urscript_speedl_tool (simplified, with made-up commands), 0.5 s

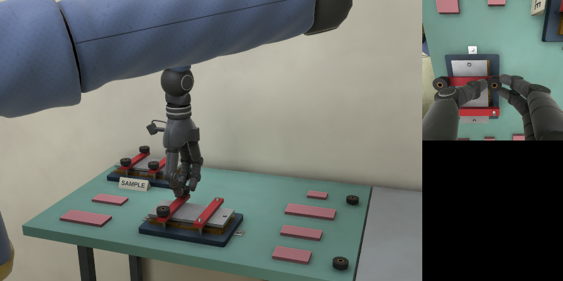R -82 499 1174, 1 100 0, 42 0 91, 22, tips 0 -22 176, 15 23 178, -15 22 177. Base. Camera 1376, -1 31 95, 100 2 0

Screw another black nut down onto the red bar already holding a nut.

speedl(in_tool([-0.004, 0.004, -0.001, -0.01, 0.00, -1.52]), a=5)
rq_move(205)
set_thumb([0.000, -0.012, 0.002])
set_index([0.000, 0.008, 0.001])
set_middle([0.000, 0.008, 0.001])
set_base([0.000, 0.000, 0.000])
